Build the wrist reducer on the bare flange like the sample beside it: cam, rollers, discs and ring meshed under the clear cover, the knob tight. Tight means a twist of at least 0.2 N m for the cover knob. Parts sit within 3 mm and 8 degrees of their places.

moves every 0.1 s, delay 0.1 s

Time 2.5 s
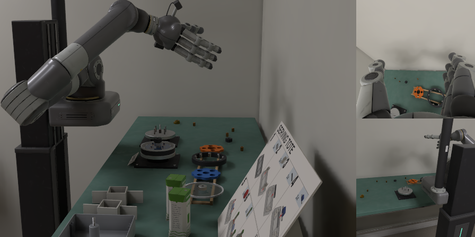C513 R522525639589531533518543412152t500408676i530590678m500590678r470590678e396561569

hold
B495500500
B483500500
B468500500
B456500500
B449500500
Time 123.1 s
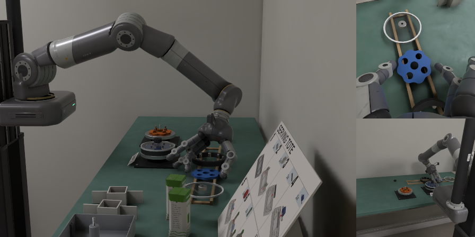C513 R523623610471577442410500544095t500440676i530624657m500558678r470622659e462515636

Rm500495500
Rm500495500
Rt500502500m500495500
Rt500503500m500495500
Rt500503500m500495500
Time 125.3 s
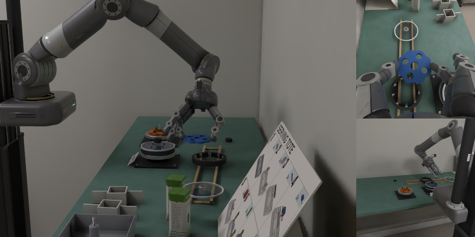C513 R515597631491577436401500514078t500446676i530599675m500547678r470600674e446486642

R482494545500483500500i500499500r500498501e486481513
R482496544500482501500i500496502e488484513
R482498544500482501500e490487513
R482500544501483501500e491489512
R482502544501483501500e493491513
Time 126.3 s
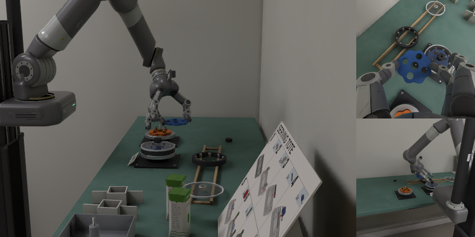C513 R495597681534576445415500447078t500446676i530595676m500547678r470598675e438475657

R482508543500482500500e504502515
R483510543500482500500e506505516
R483510543501482500500e507506516
R483510541501483500500e508507516
R484511537501484500500e508509515
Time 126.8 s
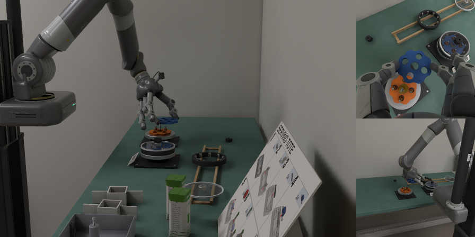C513 R486602705551576460438500421078t500446676i530595677m500547678r470598675e442478667

R487511531500487500500e508510514
R490510524500490500500e508510511
R494508515501493500500e506507507
R498507505
R500504500
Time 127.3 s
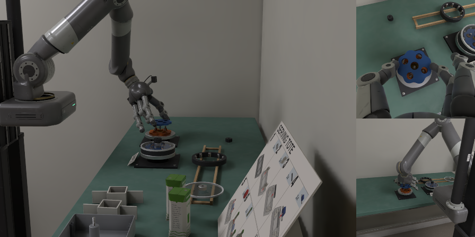C513 R481607719558576471455500411078t500446676i530595677m500547678r470598675e446482673

R500503500
hold
hold
hold
hold
R500502500
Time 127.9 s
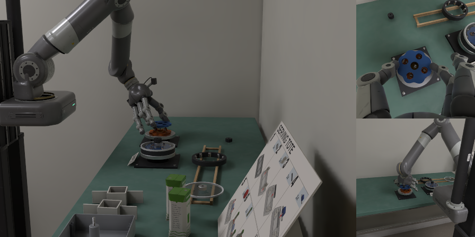C513 R481609719558577471455500411078t500446676i530595677m500547678r470598675e446482673

R500504500
R500505500
R500505500
R500506500
R500507500
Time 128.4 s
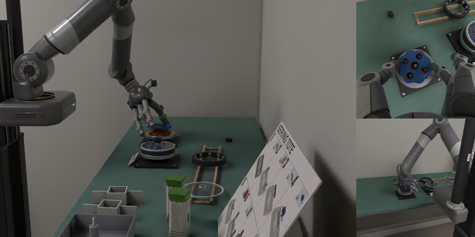C513 R481611719558577471455500411078t500446676i530595677m500547678r470598675e448484674

R500506500
R500506500
R500505499
R500503499
R500503500500500501500
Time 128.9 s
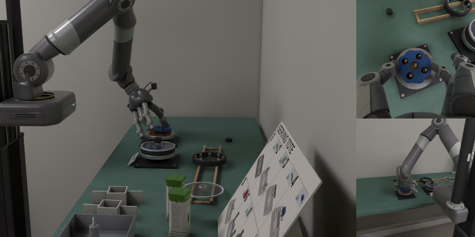C513 R481614719558576471455500411078t500446676i530595677m500547678r470598675e449486675

hold
hold
Rt500508499m500489499
R500501499t500503500m500496500
R500500499t500499500m500501500
Rt500498500m500502500
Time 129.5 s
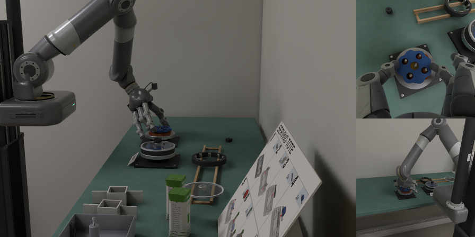C513 R481614719557577470455499411079t500445676i530595677m500548678r470598675e449486675

R500500500t500498500m500503500
Rt500497500m500504500
Rt500491500i500514492m500511500r500513492
Rt500495500i500522487r500520488
Ri500523485r500520487
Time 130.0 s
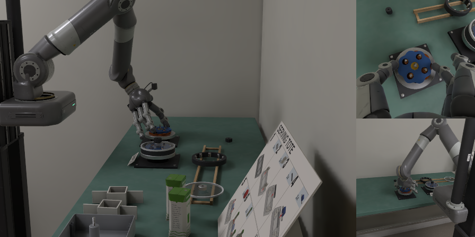C513 R481614719557577471455500411094t500439676i530602673m500556678r470604672e449486675

Ri500515489r500514490
Ri500509493r500508493
Rt500500499i500505496
R500499500t500495500i500503498m500506501r500504496e501501498
R500493499t500486500m500514500r500505496e498497495
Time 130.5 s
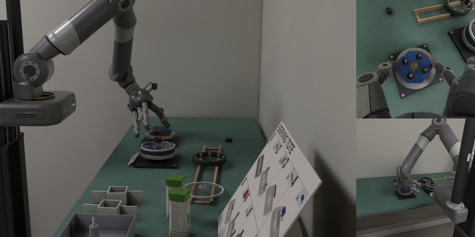C513 R481614719557577471455500411099t500438676i530624658m500560678r470620661e449486675

R502486496t500484500m500517500e492490492
R507482487500499499500t500487500i500501499e489486483
R513482476499498499500t500492500r500501499e487485473
R521484465499498499500e486485465
R525486457499497499500m500501500e485486460
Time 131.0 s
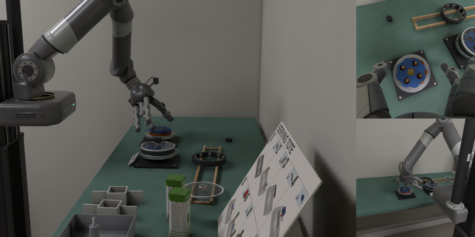C513 R485606712558576471457500410134t500420676i530625657m500578678r470625657e443479663

R527488455499497499500e484488459
R526490454499497498500e484492461
R527492454500497498500e484494462
R527495453500497498500e485497464
R527497453499497498500e486500466
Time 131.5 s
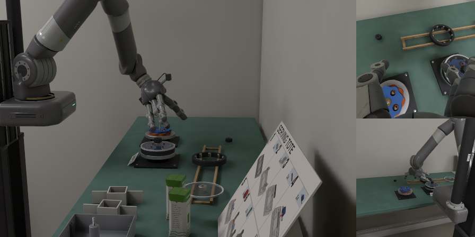C513 R500600686562574474462499408137t500419676i530625657m500579678r470625657e434475641

R527499454499497498500e487503467
R527501454499497498500e489506467
R527503453499497499500e492509467
R527508454500497498500e495513467
R526513456500497498500e498518468
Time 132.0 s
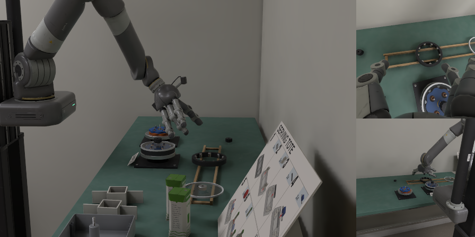C513 R516601660565572476468498405137t500419676i530625657m500579678r470625657e429479623

R523519461500498498500e503524470
R519523468500498498500e507527473
R512525480e510526479
R505523491e511523486
R502515498e508516492
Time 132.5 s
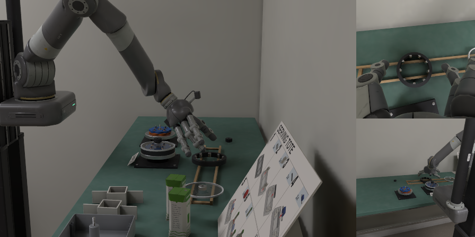C513 R526612643567571479471499404137t500419676i530625657m500579678r470625657e432492610

R500508500
R499504501
R500502501
R500501500
hold
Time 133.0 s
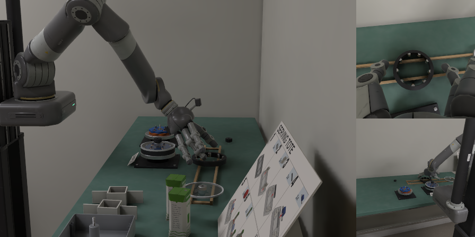C513 R526616643568570479471499404137t500419676i530625657m500579678r470625657e434494609

hold
hold
R500505502
R499511502499500501500
R500512501
R500511501500500500500
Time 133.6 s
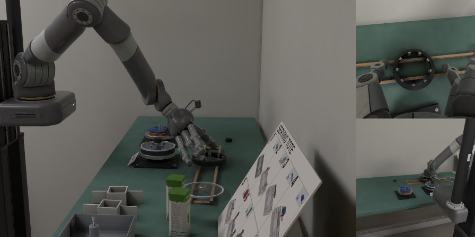C513 R526619643567571478471498404137t500419676i530625657m500579678r470625657e436497609

R500509500
R500508500
R500505500
hold
hold
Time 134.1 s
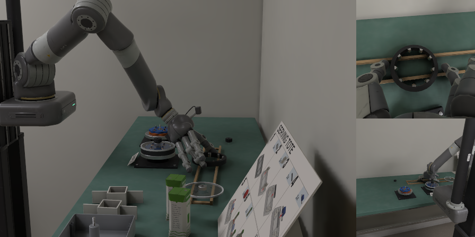C513 R526623644567571478471498404137t500419676i530625657m500579678r470625657e438500608

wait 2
Rt500506500m500495500
R500500500
Rm500495500
Rm500495500
Rt500501500m500495500
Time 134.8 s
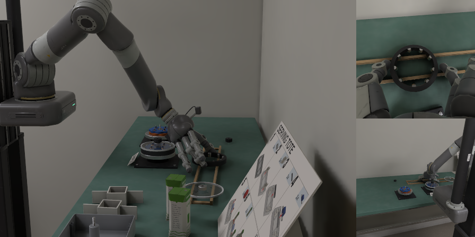C513 R526623644567571478471498404125t500424676i530625657m500573678r470625657e438500608

Rt500502500m500495500
Rt500503500m500495500
Rt500499500m500495500
Rm500495500
Rt500502500i500499501r500499501
Rt500508501i500496504m500491501r500496504
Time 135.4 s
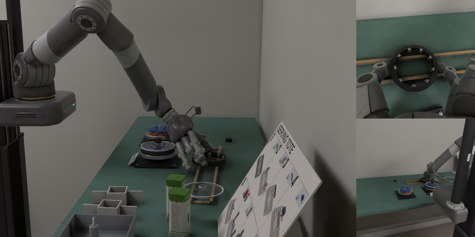C513 R526623643567571478471498404118t500424676i530625657m500566678r470625657e438500608

Rt500513501i500493506m500486501r500493506
R500496500i500492507m500485501r500491507
R499489500t500513501i500490507m500483501r500491507
R497480505i500493505r500494504e491484505
R493472512500501500500i500494504m500482500r500497502e489476512
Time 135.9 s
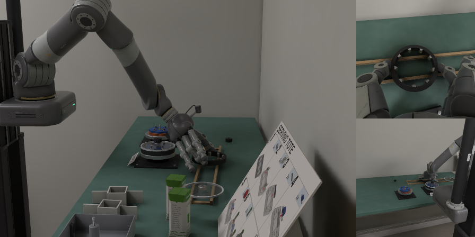C513 R526620644567571478471498404115t500428676i530612667m500566678r470610669e435496609

R487468521500503500500t500511501i500492505e491470522
R481469533500504500500e495470529
R476475541500505500500e499474534
R474480545500505500500i500496502r500503498e503478538
R473484547499505500500e506482540
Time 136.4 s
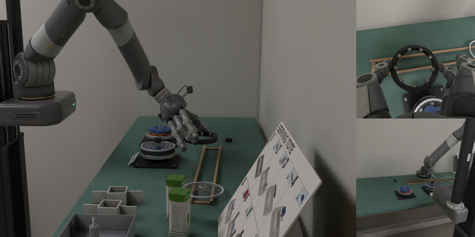C513 R516604660566571475465499406115t500428676i530604672m500566678r470605672e433481625

R473488547499506501500i500496502e508486542
R472492547500506501500i500496502e509490543
R472493549500506500500e511494543
R472496549500506500500e512498544
R471499549500506501500i500497501e512501546
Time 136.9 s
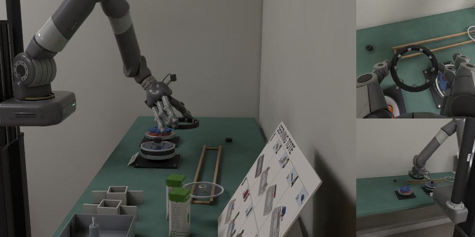C513 R501599686563571467455499411115t500428676i530599675m500566678r470606672e438476648

R471502548500506501500e512504547
R472505548499505500500e513509548
R474510545499505500500i500498500e513513548
R476514541500505500500e512516546
R481518532500504500500
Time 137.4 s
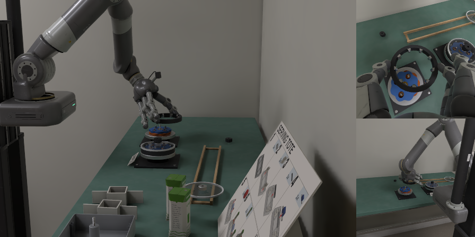C513 R485602711559571460446498416115t500427676i530594676m500565678r470606672e445481674

R488520520500502501500
R494517509
R498510502
R500504500
R500502500
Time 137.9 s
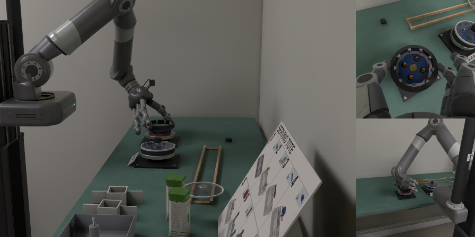C513 R481610719557571459443498418115t500427676i530594676m500565678r470606672e448487683

R500501500
hold
hold
hold
R500501500500501500500
R501504500
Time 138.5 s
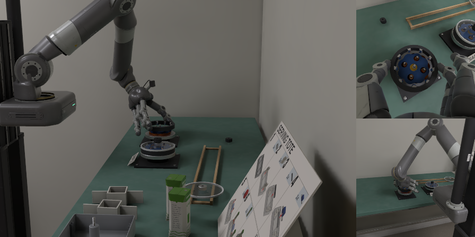C513 R481611719557571459443498418115t500427676i530594676m500565678r470606672e449488683

R501505500
R500505499e504506501
R499505499e504506501
R500506500e504506502
R500506500
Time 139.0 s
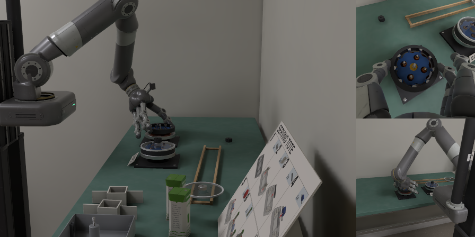C513 R481614719557571458443498418115t500427676i530594676m500565678r470606672e451491684

R500506500
R499504500
R499502500
R500501500
hold
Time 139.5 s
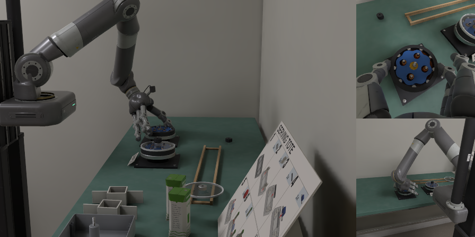C513 R481617719557571458443498418115t500427676i530594676m500565678r470606672e452492685

hold
Rt500506501m500491501r500501499
R500501500t500499500m500499500r500501500
Rt500498500m500501500r500501500
Rt500497500m500502500
Rt500496500m500503500
Rt500492501i500509496m500512500r500505497
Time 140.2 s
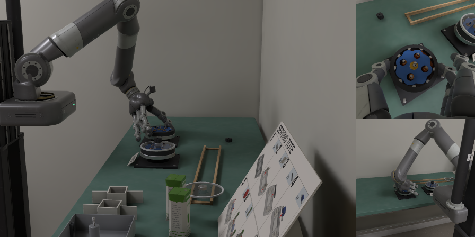C513 R481617719557571458443498418121t500424676i530594676m500568678r470605672e452492685

Rt500492500i500519490m500513500r500512491
Rt500496500i500517490m500509500r500509494
Rt500501500i500518488r500513490
Rt500501500i500514490r500510492
hold
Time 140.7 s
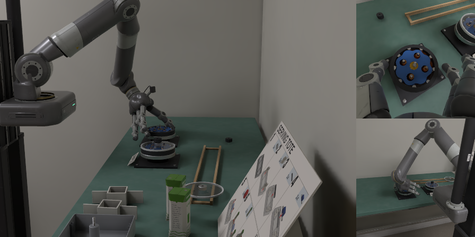C513 R481617719557571458443498418139t500418676i530619661m500580678r470621660e452492685

Ri500505496r500503497
R500496499r500502498
R500488499r500502498
R501480495r500504496e491485489
R502473488500501500500e488480481
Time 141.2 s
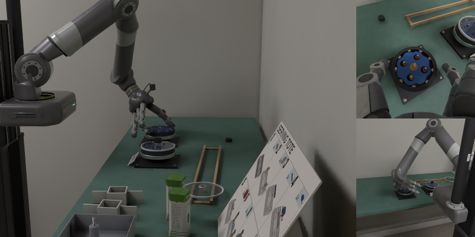C513 R481612718557571458443498418139t500418676i530624657m500580678r470622659e449488682

R506471477500503501500e484476473
R510474464501504501500e482475464
R512481454501504501500e482478459
R513488449501504501500e483483460
R513493449501504501500e484487462
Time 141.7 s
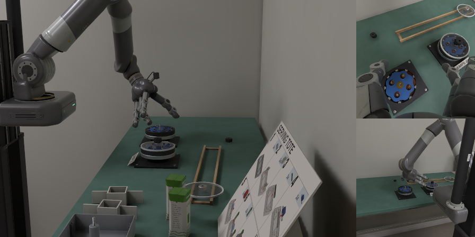C513 R486600698553573456438498422139t500418676i530624657m500580678r470622659e440476662

R513496448501504502500e485490464
R513498448501504502500e485492465
R513500448501505501500e486495467
R514501448501505501500e487498469
R513503448501504501500e487499470
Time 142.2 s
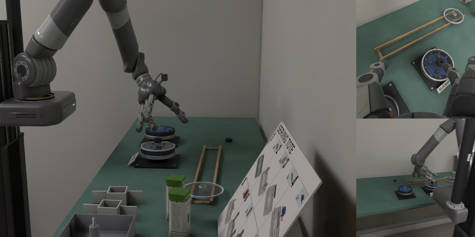C513 R494599669547575454432498427139t500418676i530624657m500580678r470622659e432472643

R513504448501504501500e488501471
R513505448501504501500e489503471
R513506448501504501500e490505472
R513507449501505501500e492507472
R513507449501505501500e492508473
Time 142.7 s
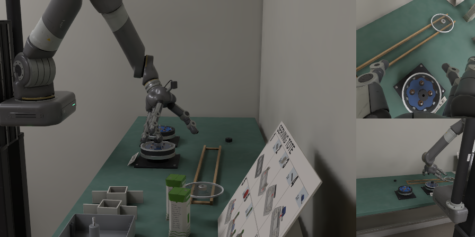C513 R501602639541577452426498433139t500418676i530624657m500580678r470622659e426475627

R513508449501504500500e492509474
R513508449501504500500e493510475
R512509449502504501500e494512475
R513509449502504501500e494513475
R513510449501504500500e496516476
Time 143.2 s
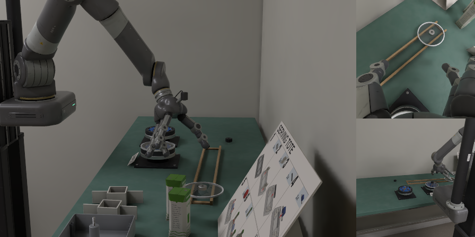C513 R508607610536580451421498439139t500418676i530624657m500580678r470622659e422481612

R513511450501504500500e497517478
R513511449501504501500e498518479
R512511451501504501500e499519479
R511512456501503500500
R509511463501503500500
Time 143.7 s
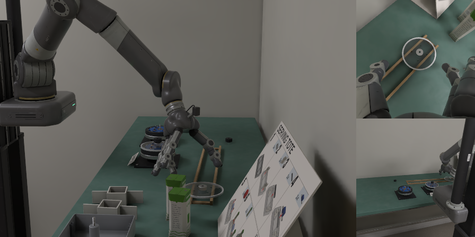C513 R515614583530581451416498445139t500418676i530624657m500580678r470622659e422492601

R507510473
R504508483500501500500
R502506493
R501504500
R500503502500500499500
